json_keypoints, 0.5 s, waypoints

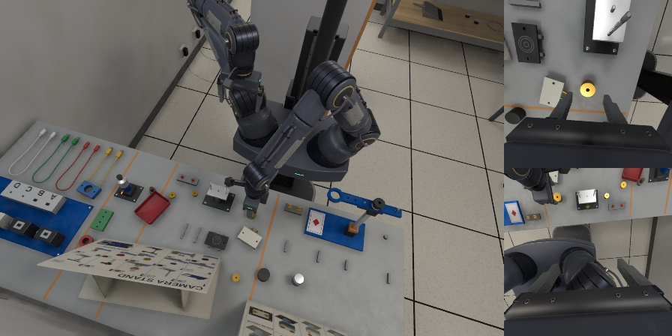R 156 -202 353, 0 0 -100, 0 -100 0, 110. L 363 -75 80, 0 0 -100, -100 0 0, 58. Base. Camera 778 -17 1002, -52 -10 -85, -29 95 7
{"right": {"points": [155.3, -202.4, 473.2, 155.6, -137.0, 353.4, 155.7, -267.0, 352.9]}, "left": {"points": [363.6, -75.1, 200.3, 324.1, -75.0, 80.5, 402.0, -74.9, 80.2]}, "base": [0.0, 0.0, 0.000]}

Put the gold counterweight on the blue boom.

{"right": {"points": [155.3, -202.2, 473.1, 155.7, -137.0, 353.3, 155.7, -267.0, 353.0]}, "left": {"points": [362.7, -72.6, 146.0, 323.2, -72.4, 26.2, 401.2, -72.3, 25.9]}, "base": [0.1, 0.0, 0.000]}
